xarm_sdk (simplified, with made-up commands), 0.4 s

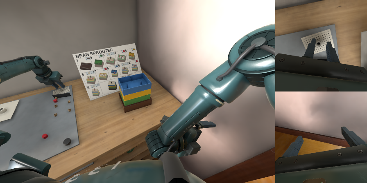R 352 -171 93, 48 -82 -33, 38 -15 91, 110. L 498 655 49, 27 9 -96, 34 -94 1, 30. Base. Camera 110 22 490, 72 19 -67, 26 -97 0
right.set_servo_cartesian([352.3, -170.5, 92.9, 109.7, 13.8, 35.2])
right.set_gripper_position(850)
left.set_servo_cartesian([497.7, 655.5, 49.3, 179.4, -16.6, 19.9])
left.set_gripper_position(234)
base.move(0.0, 0.0, 0.0)

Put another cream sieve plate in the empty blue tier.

right.set_servo_cartesian([352.3, -170.4, 92.9, 109.7, 13.9, 35.2])
left.set_servo_cartesian([493.0, 659.4, 28.8, 179.4, -16.6, 20.0])
base.move(0.1, 0.2, 0.0)
